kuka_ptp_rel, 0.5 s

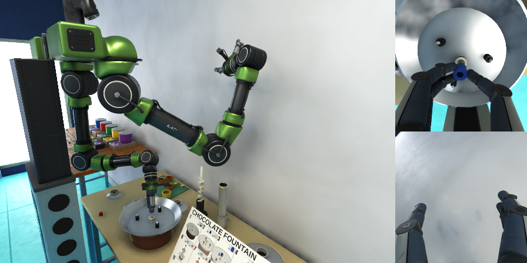R joints 32 51 116 102 -108 24, 566 -245 860, 62 73 29, 33 -58 75, 126, tips 0 -75 146, 12 74 147, -12 74 147. L joints -52 -9 111 34 -84 119, 250 -87 162, -1 3 -100, -42 -91 -3, 15, tips 0 17 145, 12 -16 146, -12 -15 146. Torso joints 709. Base. Camera -207 -907 810, 65 71 -28, 74 -67 2

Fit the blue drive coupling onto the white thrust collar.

R: PTP_REL {A1 0.01, A2 -0.01, A3 -0.05, A4 0.00, A5 -0.01, A6 -0.04}
L: PTP_REL {A1 -2.46, A2 -2.82, A3 0.40, A4 -3.77, A5 7.62, A6 2.09}
L: GRIP(1.1)
